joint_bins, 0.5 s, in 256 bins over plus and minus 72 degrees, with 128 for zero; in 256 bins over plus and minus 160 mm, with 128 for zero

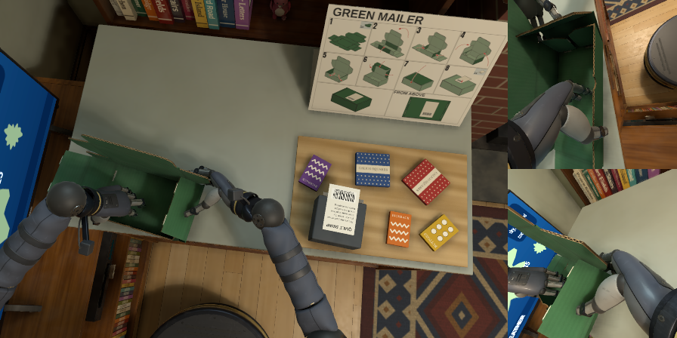R joints 39 15 -39 77 75 -53 42, 585 56 243, -31 87 -39, 94 22 -27, 86, tips 15 -3 124, 21 97 125, 4 98 125, -13 98 122, -27 97 106. L joints 45 41 -44 94 63 -93 -29, 512 248 202, -16 40 -90, -37 82 43, 87, tips 21 -11 125, 21 -104 125, 3 -122 118, -12 -107 122, -28 -103 103. Torso joints 652. Base. Camera 431 -125 1214, 24 3 -97, 12 -99 0

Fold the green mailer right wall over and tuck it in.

124 127 128 132 122 135 133 221 128 128 128 128 128 128 128 127 128 128 127 128 128 128 128 128 128 128 128 128 128 128 225 128 128 128 128 128 128 128 128 128 128 128 128 128 128 128 128 128 128 128
